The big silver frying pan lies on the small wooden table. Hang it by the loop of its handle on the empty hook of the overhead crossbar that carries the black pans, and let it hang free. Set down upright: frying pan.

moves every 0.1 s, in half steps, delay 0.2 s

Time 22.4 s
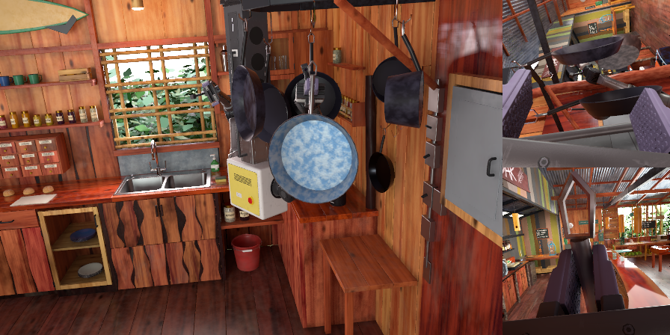C518 R548542592499455411401491505016e572631671 L444567773507503400537593505094e466609884

hold
hold
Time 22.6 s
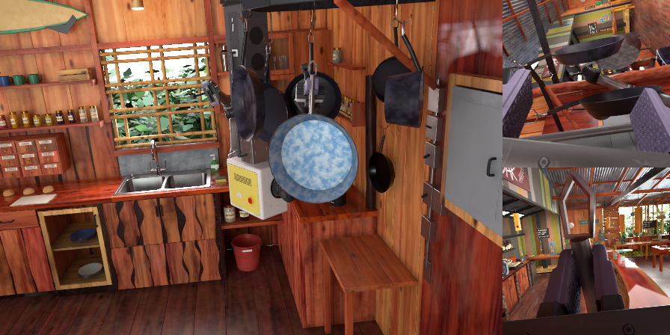C518 R548542592499455411401491505016e572631671 L444567773507503400537593505094e466609884

R500492500 L500498500
R500482500e499482503 L500488500e500488500
R500468500e499470503 L500474500e500474500
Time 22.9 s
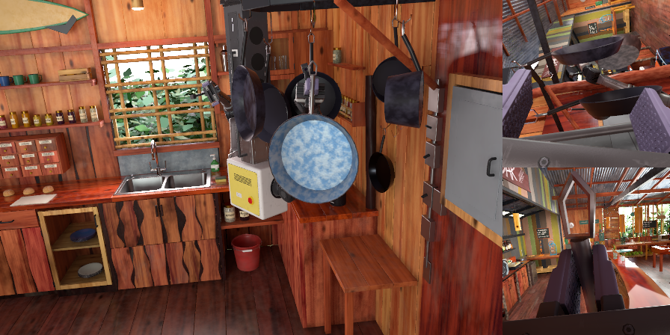C518 R548542592499455411401491505016e572631671 L444567773507503400537593505094e466609884

R500454500e499456503 L499460498e500460500
R499446498e493448503 L499452498e501454497
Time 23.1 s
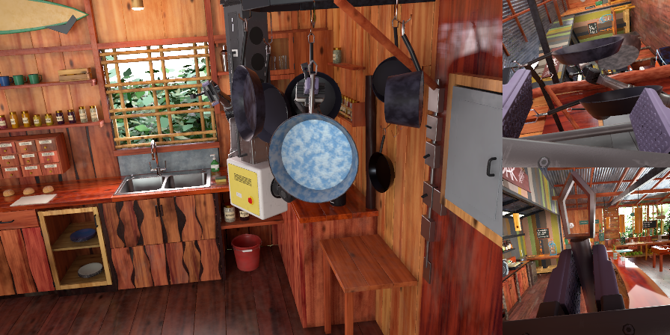C518 R548541592499455411401491505016e572630671 L444567773507503400537593505094e466608884

R499440498e489442504 L500444500e502450495
R499446498e493446503 L500450500e501454497
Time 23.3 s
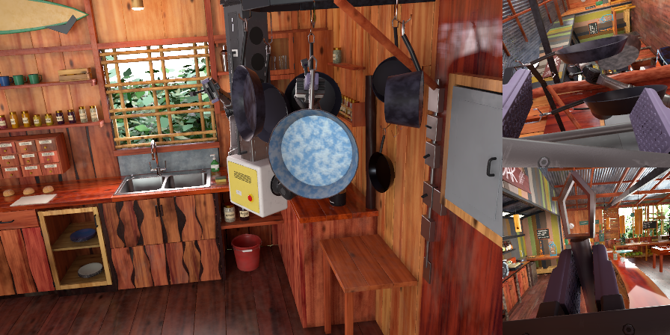C518 R548537592499455411401491505016e572626671 L444562773507503400537593505094e466604884

R500452500e496452501 L500456500e500456500
R500454500e498454501 L499458498e500458500
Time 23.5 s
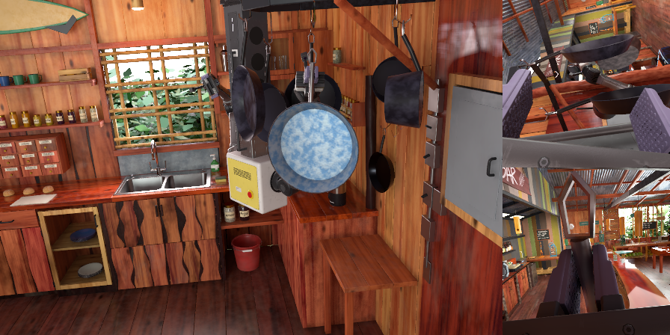C518 R548531592499455411401491505016e571620671 L444557773507503400537593505094e466599884

R500452500e496454501 L502456499e500456500
R502450499e496454501 L501456497e500456500
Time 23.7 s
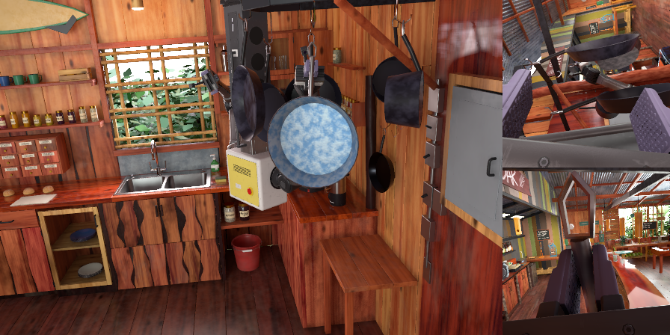C518 R548527592499455411401491505016e571615672 L444553773507503400537593505094e466595883

R501452497e496454501 L500456500e500456500
R499454498e498454501 L500458500e500458500
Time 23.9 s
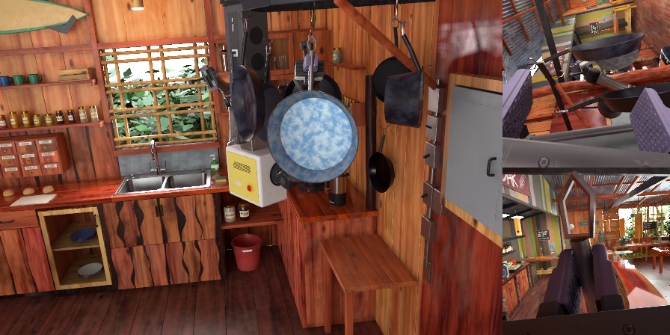C518 R548522592499455411401491505016e571611672 L444548773507503400537593505094e466590883

R500454500e498454501 L500458500e501458502
R500454500e498456501 L500460500e499458503
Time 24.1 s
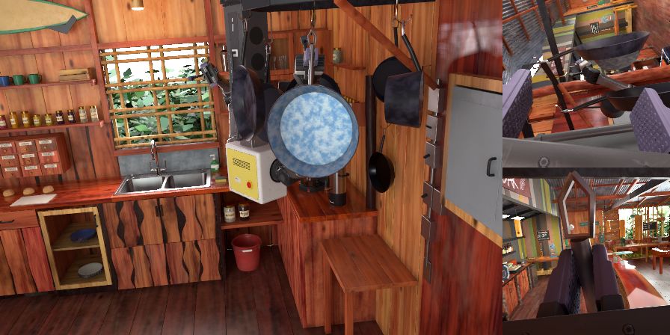C518 R548517592499455411401491505016e571606672 L444543773507503400537593505094e466586883

R500452500e498454501 L500458500e500456500
R499456498e500458500 L500460500e499458503
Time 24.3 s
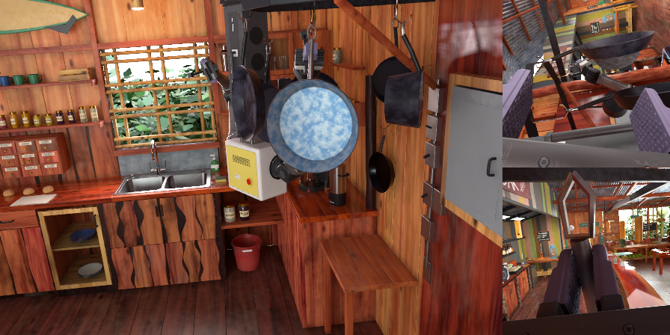C518 R548513592500455411401491505016e571602672 L444539773507503400537593505094e466581883

R499464498e507464497 L499468498e498460505
R499478498e511480496 L499482498e497474503
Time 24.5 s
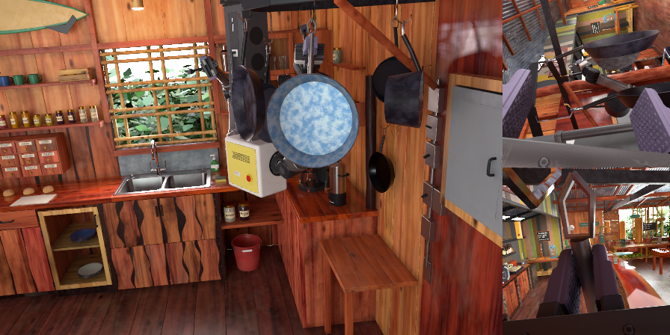C518 R548508592499455411401491505016e571598672 L444534773507503400537593505094e466577884

Le499488503
hold
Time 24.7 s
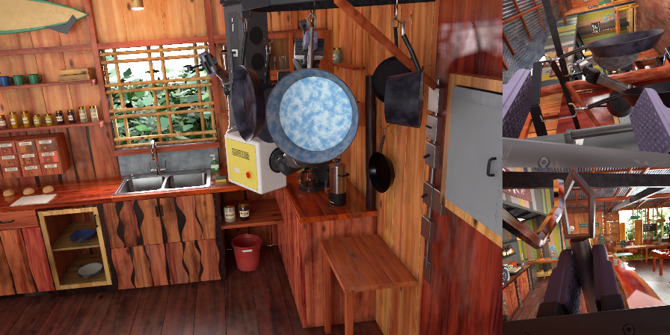C518 R548505592500455411401491505016e572594671 L444531773507503400537593505094e466573884

R500492500
R500492500
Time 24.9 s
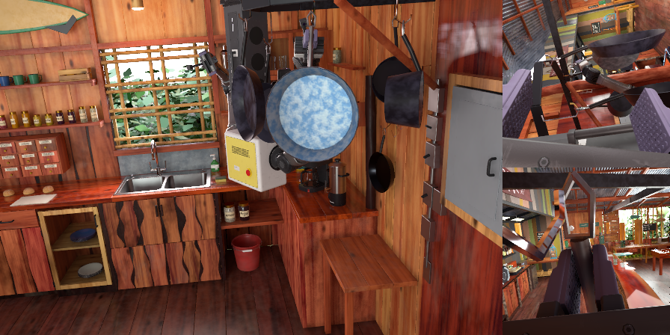C518 R548504592499455411401491505016e573593671 L444530773507503400537593505094e466571884

hold
R500494506
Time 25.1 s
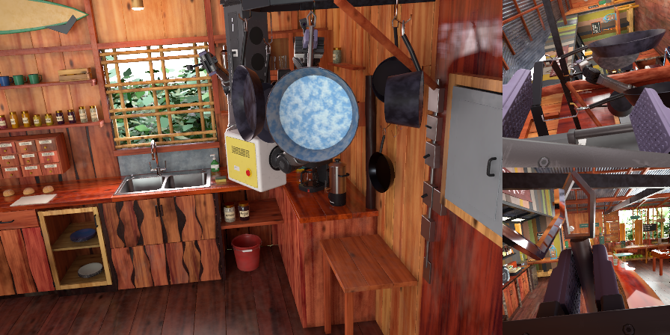C518 R548504592499455411401491505016e572593671 L444530773507503400537593505094e466571884

R500494517
R506492530
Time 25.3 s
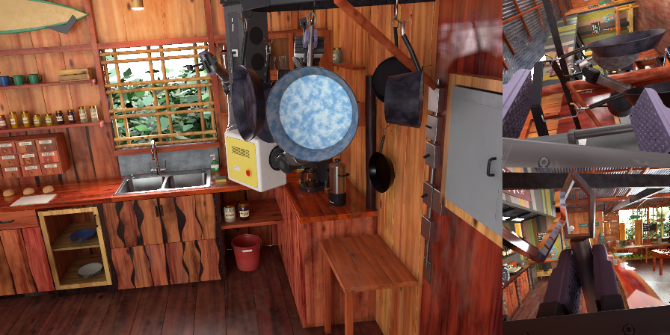C518 R548504592499455411401491505016e572593671 L444530773507503400537593505094e466571884

R510492537
R512496536
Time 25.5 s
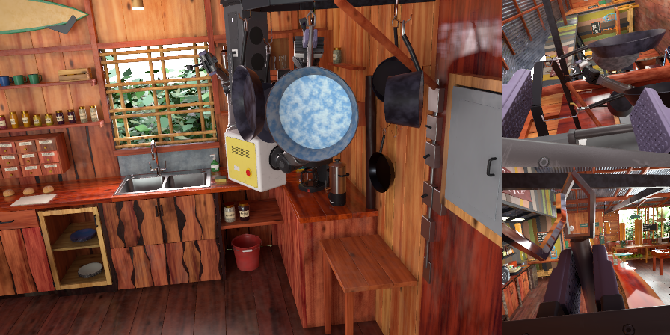C518 R548504594500456410401491505016e573594671 L444530773507503400537593505094e466571884

R511506528
R509514522
